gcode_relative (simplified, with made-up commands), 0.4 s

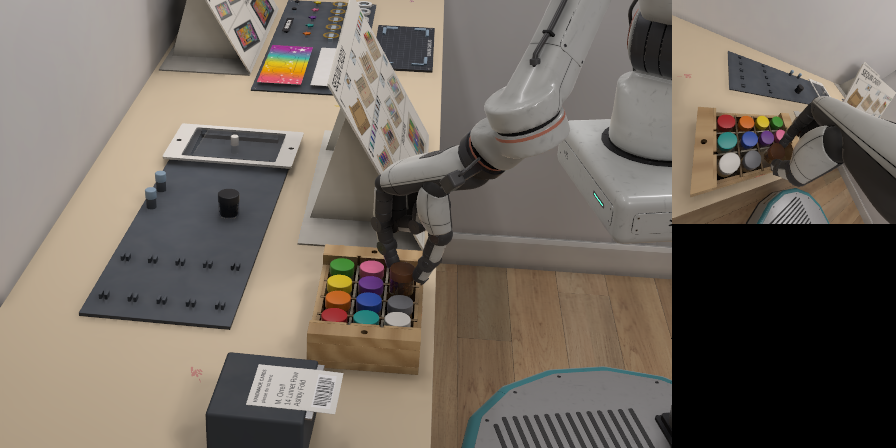R 519 283 85, 5 -2 -100, 63 -78 5, 14, tips 21 41 177, 22 90 178, 9 64 89, -14 61 80, -31 60 72. Base. Camera 801 1549 859, -13 -86 -49, -99 13 2

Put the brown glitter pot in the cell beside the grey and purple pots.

G91 G1 X0.1 Y0.2 Z-22.1 A0.0 B0.0 C0.0 S0.0
M100 (thumb) -0.3 -2.0 0.0
M100 (index) -0.8 1.0 0.5
M100 (middle) 0.0 -1.1 3.6
M100 (ring) 0.2 -1.5 4.3
M100 (little) 0.1 -0.2 2.2
